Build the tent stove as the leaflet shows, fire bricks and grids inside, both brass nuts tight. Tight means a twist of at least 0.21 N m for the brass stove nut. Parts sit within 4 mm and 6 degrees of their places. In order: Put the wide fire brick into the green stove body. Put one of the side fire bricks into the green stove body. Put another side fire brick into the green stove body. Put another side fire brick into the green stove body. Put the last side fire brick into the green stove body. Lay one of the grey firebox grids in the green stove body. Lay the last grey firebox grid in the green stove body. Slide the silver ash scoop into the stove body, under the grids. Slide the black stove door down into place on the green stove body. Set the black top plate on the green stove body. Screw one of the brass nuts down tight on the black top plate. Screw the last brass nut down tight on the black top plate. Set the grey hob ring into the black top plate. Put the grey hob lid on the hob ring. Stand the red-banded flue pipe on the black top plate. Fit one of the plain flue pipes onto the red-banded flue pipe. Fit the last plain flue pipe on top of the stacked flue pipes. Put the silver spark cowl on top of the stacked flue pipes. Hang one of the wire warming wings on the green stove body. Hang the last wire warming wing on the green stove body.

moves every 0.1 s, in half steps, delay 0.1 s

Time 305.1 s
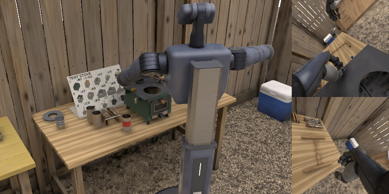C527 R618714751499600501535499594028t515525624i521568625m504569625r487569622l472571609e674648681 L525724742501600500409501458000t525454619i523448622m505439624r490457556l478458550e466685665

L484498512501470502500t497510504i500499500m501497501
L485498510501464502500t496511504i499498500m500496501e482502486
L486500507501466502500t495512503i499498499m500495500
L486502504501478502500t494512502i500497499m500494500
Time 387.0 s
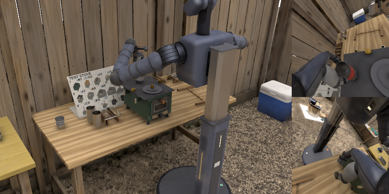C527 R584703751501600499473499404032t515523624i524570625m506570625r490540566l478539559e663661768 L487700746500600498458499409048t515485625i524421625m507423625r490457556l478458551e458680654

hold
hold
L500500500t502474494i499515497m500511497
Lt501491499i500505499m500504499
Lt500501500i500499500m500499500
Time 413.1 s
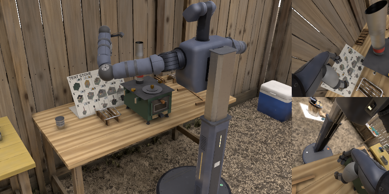C527 R584713751501600499473499404032t515523624i524570625m506570625r490540566l478539559e663670767 L438673724500600500508500400068t515495625i524412626m507411626r490460566l479461559e446662630

R500546500e500544500 L500546500e500546500
R500544500e500544500 L500544500e500544500
R502542499e500544500 L502542499e500544500
R502542499e500544500 L500542500e500544500
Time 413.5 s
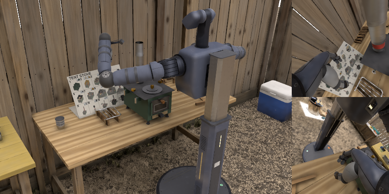C527 R584723751501600499473499404032t515523624i524570625m506570625r490540566l478539559e663680767 L438684724500600500508500400068t515495625i524412626m507411626r490460566l479461559e446672630

R500544500e500544500 L500542500e500544500
R500544500e500544500 L500544500e500544500
R500544500e500544500 L500544500e500544500
R500544500e500544500 L500544500e500544500
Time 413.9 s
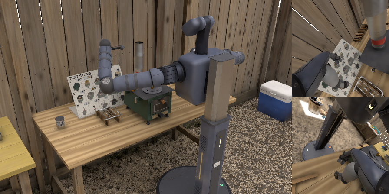C527 R584733751501600499473499404032t515523624i524570625m506570625r490540566l478539559e663690767 L438693724500600500508500400068t515495625i524412626m507411626r490460566l479461559e446681630

R500540500e500542500 L500540500e500542500
R500540500e500542500 L500542500e500542500
R499542498e500542500 L500542500e500542500
R499542498e500542500 L500542500e500542500
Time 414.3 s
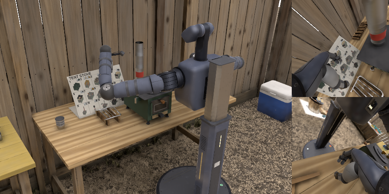C527 R584742751501600499473499404032t515523624i524570625m506570625r490540566l478539559e663699767 L438703724500600500508500400068t515495625i524412626m507411626r490460566l479461559e446690630

R500540500e500540500 L500540500e500542500
R502538499e500540500 L502538499e500540500
R502540499e500540500 L502538499e500540500
R500542500e500542500 L500540500e500542500
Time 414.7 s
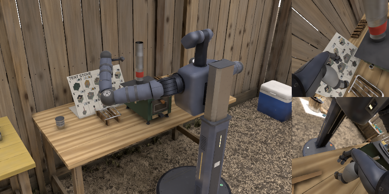C527 R584751751501600499473499404032t515523624i524570625m506570625r490540566l478539559e663708767 L438712724500600500508500400068t515495625i524412626m507411626r490460566l479461559e446699630

R500540500e500542500 L500540500e500542500
R500540500e500542500 L500540500e500542500
R500536500e500540500 L500536500e499540503
R500528500e499536503 L500528500e500536504
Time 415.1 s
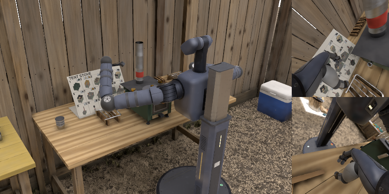C527 R584760751501600499473499404032t515523624i524570625m506570625r490540566l478539559e663717767 L438720724500600500508500400068t515495625i524412626m507411626r490460566l479461559e446708630

R500518500e501526502 L500518500e501526502
R500510500 L500510500
hold
R500502500
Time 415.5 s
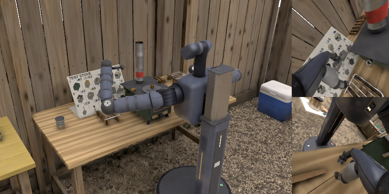C527 R584764751501600499473499404032t515523624i524570625m506570625r490540566l478539559e663723768 L438725724500600500508500400068t515495625i524412626m507411626r490460566l479461559e446714631

hold
hold
L483506488500492500500t500502500i500498500m500498500
L462512476500484500500
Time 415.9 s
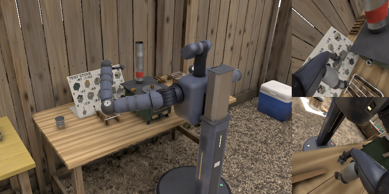C527 R584764751501600499473499404032t515523624i524570625m506570625r490540566l478539559e663722768 L438725724500600500508500400068t515495625i524412626m507411626r490460566l479461559e446714631

L443518463500478500500t500501500
L428522456500474500500
L420526452500470500500
L414526450500468500500
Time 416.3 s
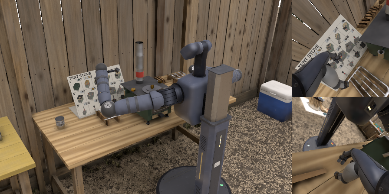C527 R584764751501600499473499404032t515523624i524570625m506570625r490540566l478539559e663722767 L425729716500600500526500403072t515497625i524410626m507410626r490460566l479461559e447713623

L413526448500468500500
L415528447500466500500
L416528449500466500500
L414526450501468502500
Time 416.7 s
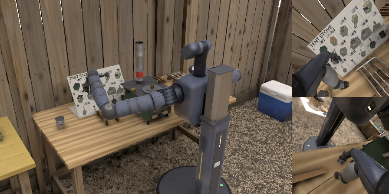C527 R584764751501600499473499404032t515523624i524570625m506570625r490540566l478539559e663722767 L406735704501600500549500413072t515497625i524410626m507410626r490460566l479461559e448712615

L414526450499468503500
L413526448498466501500
L415528447500466500500
L416528449500468500500
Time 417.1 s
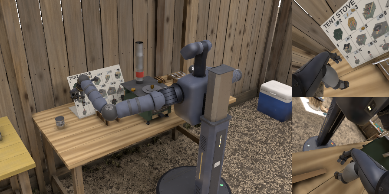C527 R584764751501600499473499404032t515523624i524570625m506570625r490540566l478539559e663722767 L388741693501600500569500427072t515497625i524410626m507410626r490460566l479461559e449712613

L414526450498468501500
L415524452499468503500e494500520
L420524454501470502500
L429520458501472502500
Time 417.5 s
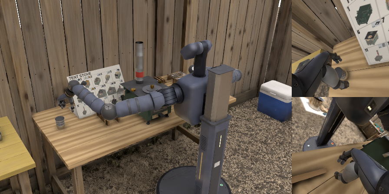C527 R584764751501600499473499404032t515523624i524570625m506570625r490540566l478539559e663723767 L369746682501600500584500446072t515497625i524410626m507410626r490460566l479461559e448713616

L447518468498478501500
L464512480498486501500
L480506492
L495500498501498502500
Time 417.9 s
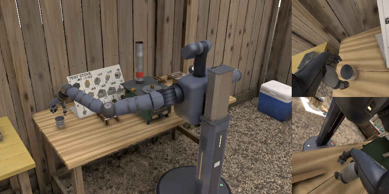C527 R584764751501600499473499404032t515523624i524570625m506570625r490540566l478539559e663723768 L359750675501600500591499458072t515497625i524410626m507410626r490460566l479461559e447714622

hold
hold
hold
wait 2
L498500501
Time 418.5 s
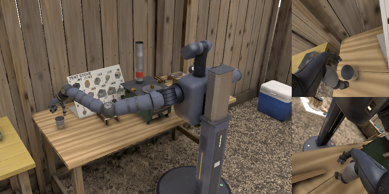C527 R584764751501600499473499404032t515523624i524570625m506570625r490540566l478539559e663723767 L359750675500600501591500459072t515497625i524410626m507410626r490460566l479461559e447714622

hold
hold
hold
L501520502
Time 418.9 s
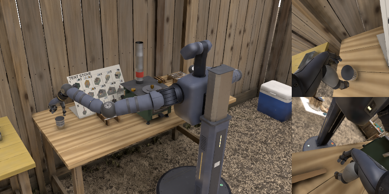C527 R584764751501600499473499404032t515523624i524570625m506570625r490540566l478539559e663723768 L358750676500600501591500459072t515497625i524410626m507410626r490460566l479461559e447714623

L501540502498500501500
L501548502
L500544500
L500536500
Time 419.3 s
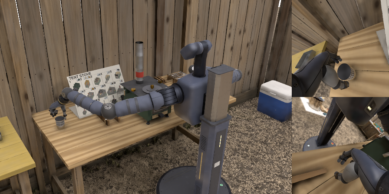C527 R584764751501600499473499404032t515523624i524570625m506570625r490540566l478539559e663723767 L358758676500600500591500458072t515497625i524410626m507410626r490460566l479461559e447716623

L500528500
L500518500
hold
hold
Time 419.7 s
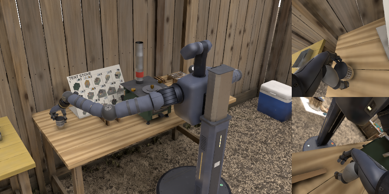C527 R584764751501600499473499404032t515523624i524570625m506570625r490540566l478539559e663723767 L358763676500600500591500458072t515497625i524410626m507410626r490460566l479461559e448718623

hold
Lt500493500i500507500m500508500
Lt500489500i500511500m500512500
Lt500489500i500511500m500512500
Lt500490500i500511500m500512500
Lt500502500i500505500m500501500
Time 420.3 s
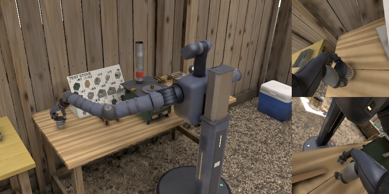C527 R584764751501600499473499404032t515523624i524570625m506570625r490540566l478539559e663723767 L358763676500600500591500459053t515488625i524420626m507420626r490460566l479461559e448718623

Lt500494499i500503499m500504498
Lt501477496i499508498m499509496r500499498l500500498
Lt503462491i498515497m499516495r500500497
L502492499t503461490i498517497m499518495l501500497
L502480499t503461489i498520496m500521494r500500497
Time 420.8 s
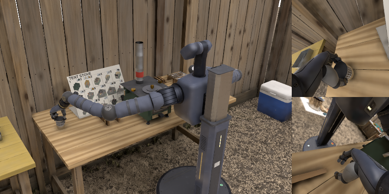C527 R584764751501600499473499404032t515523624i524570625m506570625r490540566l478539559e663723767 L358763676500600500591500459049t515486624i524423625m506422625r490459564l479461558e448718623

L500470500r500500497l501499498
L500468500r500500497l500500498
L500474500t503461488r500500497l500500498
hold
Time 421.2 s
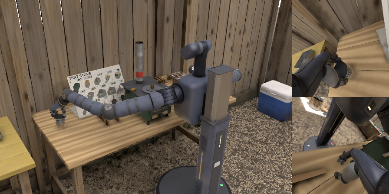C527 R584764751501600499473499404032t515523624i524570625m506570625r490540566l478539559e663723768 L358758676500600500591500459048t515486625i524423625m507422625r490460560l479460555e447717623

Lt503463489i498519496m499520494r500499497l500499498
L500498500t503464490l500499498
Lt503465490i498518496m499519494
R500498500 L503496501t502466491i498517496m500518495r499499499l500499499
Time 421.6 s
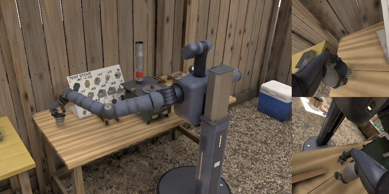C527 R584764751501600499473499404032t515523624i524570625m506570625r490540566l478539559e663723768 L358757676500600500591500459048t515486624i524423625m506422625r491459557l479459552e447716623

R500490500e500490500 L503490501t502467492i498517497l500499499e500488500
R500482500e500480500 L500480500r499499499e496478502
R502474499e502472499 L499470498e498468501
R502464499e502464499 L501462497e498462501
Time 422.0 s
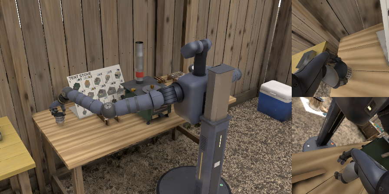C527 R584762751501600499473499404032t515523624i524570625m506570625r490540566l478539559e663720768 L358755676500600500591500459048t515486624i524423625m507422625r490458556l478458551e447714623

R502454499e500454500 L502454499e500454500
R500450500e501452502 L501448502e499450503
R500442500e499452503 L500440500t502468492m499517495r500499500e499450503
R501446502e501452502 L500444500i498516496e498452501
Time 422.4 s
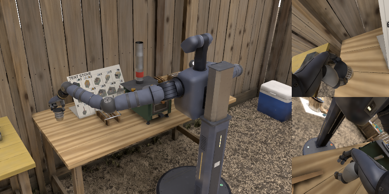C527 R584753751501600499473499404032t515523624i524570625m506570625r490540566l478539559e663711768 L358745676500600500591500458048t515486624i524423626m507422625r490458556l478458551e447705622

R502456499e500458500 L502456499e498456501
R502458499e500458500 L502456499i498516497e500458500
R500458500e500458500 L500456500t502467492i498517497m500518495e499456503
R500456500e500456500 L500454500t502465491e499454503
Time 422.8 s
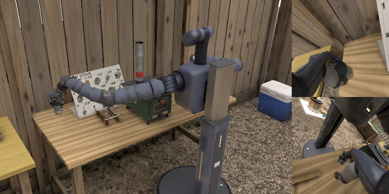C527 R584742751501600499473499404032t515523624i524570625m506570625r490540566l478539559e663702768 L358734676500600500591500459048t515486624i524423625m506422625r490457556l478458551e447695622

R500454500e500454500 L501454502e499454503
R500454500e500454500 L503452501e500454500
R502456499e500454500 L502454499e500454500
R502456499e500454500 L501454497e500454500
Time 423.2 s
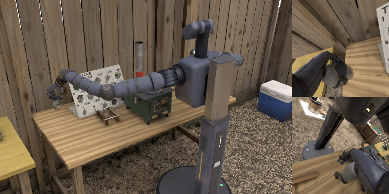C527 R584732751501600499473499404032t515523624i524570625m506570625r490540566l478539559e663692768 L359724676500600500591500458048t515486624i524423625m506422625r490457556l478458551e447685623

R500456500e500454500 L500454500e499454503
R500454500e500454500 L500452500e499452503
R500456500e500454500 L500454500e498454501
R502456499e500456500 L502454499e500454500
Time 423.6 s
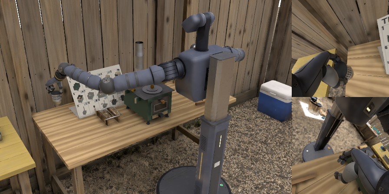C527 R584722751501600499473499404032t515523624i524570625m506570625r490540566l478539559e663682768 L358715676500600500591500458048t515486624i524423625m506422625r490457556l478458551e447675623

R502454499e500456500 L502452499e500454500
R500452500e500454500 L500452500e499454503
R500456500e500454500 L500454500e499454503
R500458500e500454500 L501456502e500454500
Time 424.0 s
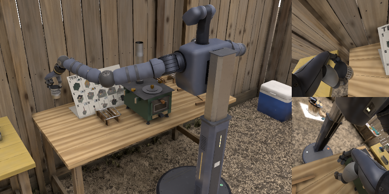C527 R584712751501600499473499404032t515523624i524570625m506570625r490540566l478539559e663672768 L358705676500600500591500459048t515486624i524423625m506422625r490457556l478458551e447665623

R502460499e502456499 L502460499e500456500
R503466501e502460499 L502466499e500460500
R500478500e500472500 L502474499e500470500
R500488500e500484500 L500486500e498484501
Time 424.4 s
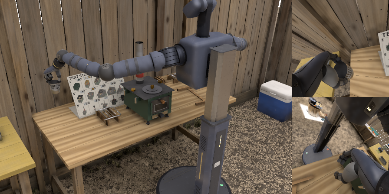C527 R584704751501600499473499404032t515523624i524570625m506570625r490540566l478539559e663662767 L358696676500600500591500458048t515486624i524423625m506422625r490457556l478458551e447656622

R500494500 L500494500
hold
hold
hold
